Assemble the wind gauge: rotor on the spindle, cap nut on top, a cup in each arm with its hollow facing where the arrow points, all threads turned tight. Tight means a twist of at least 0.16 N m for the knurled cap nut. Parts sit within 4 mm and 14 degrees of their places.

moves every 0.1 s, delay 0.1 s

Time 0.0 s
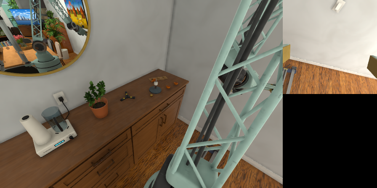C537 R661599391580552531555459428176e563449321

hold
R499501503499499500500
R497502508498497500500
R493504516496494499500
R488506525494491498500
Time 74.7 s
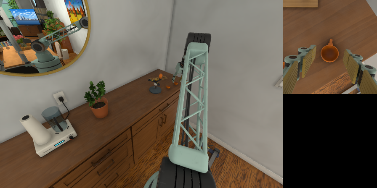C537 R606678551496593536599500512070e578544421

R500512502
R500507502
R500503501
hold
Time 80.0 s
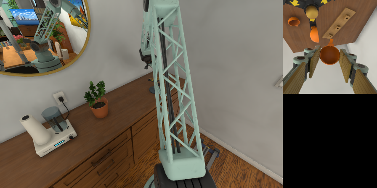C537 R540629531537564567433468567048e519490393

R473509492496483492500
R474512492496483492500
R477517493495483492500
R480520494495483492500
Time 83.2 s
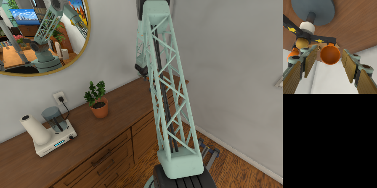C537 R522652524523566571404504528069e513497399

hold
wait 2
R500497499
R499494498499499499500
R499489496498496497500
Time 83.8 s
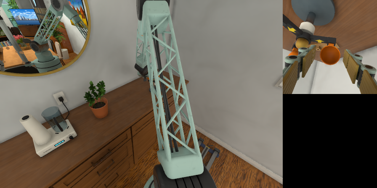C537 R522651524523566571404504528070e513497399

R499486495498493495500
R501483494497490493500
R502482494495487491500
R505482494495486489500
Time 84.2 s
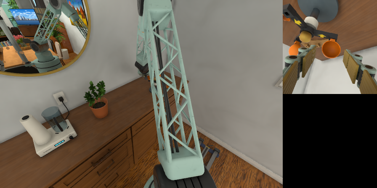C537 R522646522521567571402511518070e514493395

R508482495495485489500
R511485496495485489500
R513486497495485488500
R515488497495485488500
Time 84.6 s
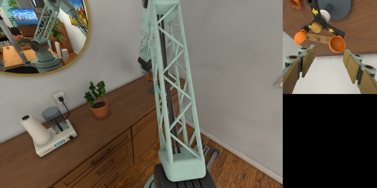C537 R525639520517569570404528496070e519486390

R517491499495486488500
R520493500495486489500
R520496501495486488500
R521497501496485488500
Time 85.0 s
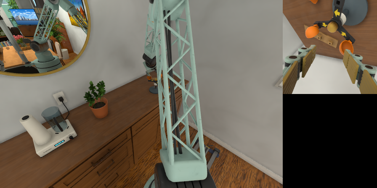C537 R532635519514571569414543473070e525483387

R520499502496485488500
R521501502496486489500
R520502502495486489500
R520503502495485488500
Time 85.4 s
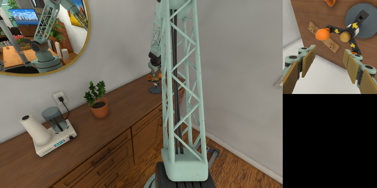C537 R540634520512573567430554453070e531483386

R520502503496485488500
R520503503496485489500
R520505504496485489500
R519505504496485489500
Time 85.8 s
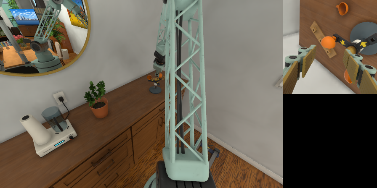C537 R549635521510576565453561436070e537484387

R519505504496485489500
R519506503496484489500
R519507504496484489500
R518507505497485490500
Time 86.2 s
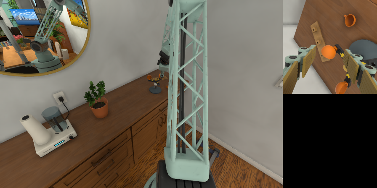C537 R557638523507578562479562425070e543486389

R517508504496485490500
R517508504497484490500
R517508505497484490500
R516510505497484490500
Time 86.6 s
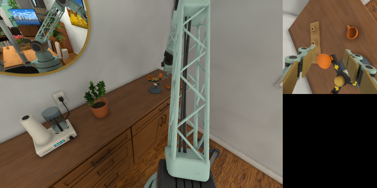C537 R564641525505580559507559420070e548489392

R516510505497484490500
R515511505497483490500
R515510505497483490500
R515513504497484491500
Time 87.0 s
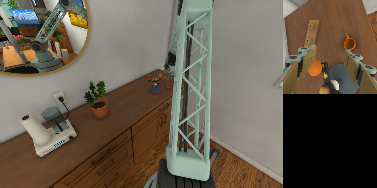C537 R571645527503583556535552422070e553494395

R514513505498484491500
R512514505498483491500
R511514504498483491500
R509516504497483492500
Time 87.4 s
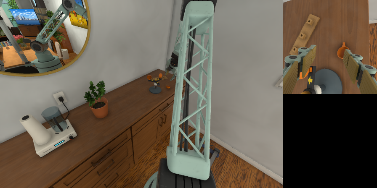C537 R577651529501585553560542432070e558499399

R507515504497483492500
R505517503497483492500
R503518503498483492500
R501518501498482493500
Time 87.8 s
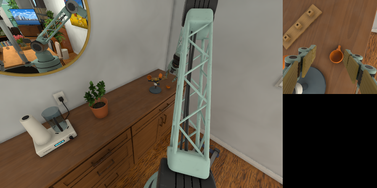C537 R580657530498587549580531448070e562505403

R501518501498482493500
R501517500497482493500
R500518500497483493500
R500517500498484494500
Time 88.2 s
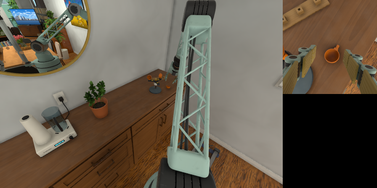C537 R581665530495589545593520470070e564511407

R500514500499486496500
R500509500499490497500
R500506500499494498500
R499503499
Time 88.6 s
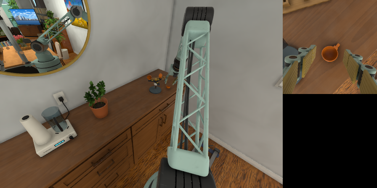C537 R581671530492591541599513490070e565516410

hold
hold
hold
R500504501500499500500
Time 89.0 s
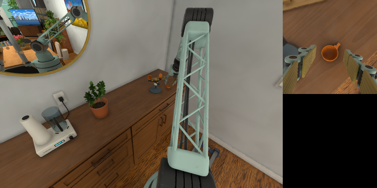C537 R580672530492591540599512492070e565517410

R499509503499499499500
R499516504499499499500
R498520505499499499500
R499521504499499499500
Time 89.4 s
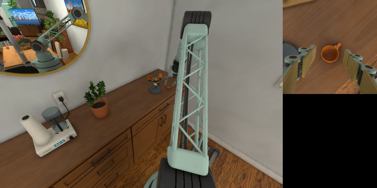C537 R580676531492592539599511493070e565519412

R499518504
R499512502
R500507501
hold
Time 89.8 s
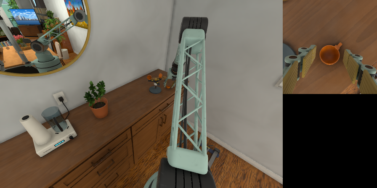C537 R580683533493592538599510494070e565525416

R500501500
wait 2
R500500500500500500460
R500500500500500500460
R500500500500500500460
hold
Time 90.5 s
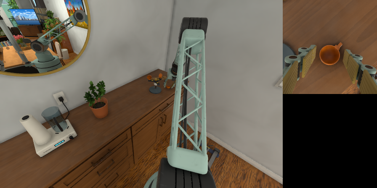C537 R580684533493592538599510494069e565526416

R500500500500500500460
R500500500500500500490
R500500500500500500490
R500500500500500500490
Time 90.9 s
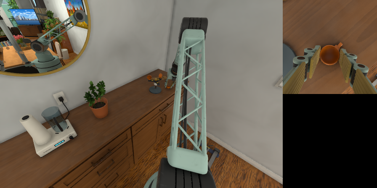C537 R580684533493592538599510494048e565526416

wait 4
R500497500
R500493500499501502500
R499486500499504504500
R499480499498506507500
R498475497497508510500
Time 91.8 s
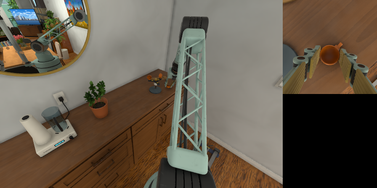C537 R579681533492592538599513491048e565524415

R497472496496510513500
R495472496495511515500
R492471495495510516500
R490472492494510517500
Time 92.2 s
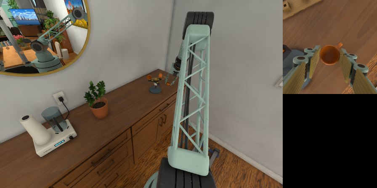C537 R578670531482592535593527476048e569520411

R489474491494510517500
R488475490494509517500
R486476489493508517500
R485477487492508518500
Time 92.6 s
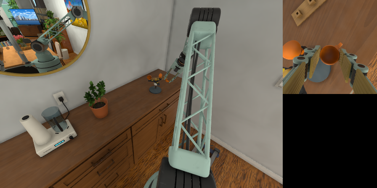C537 R574658528467589532581544460048e573516408

R484479486492507518500
R483482485492507518500
R482483485491506518500
R482485484491505518500
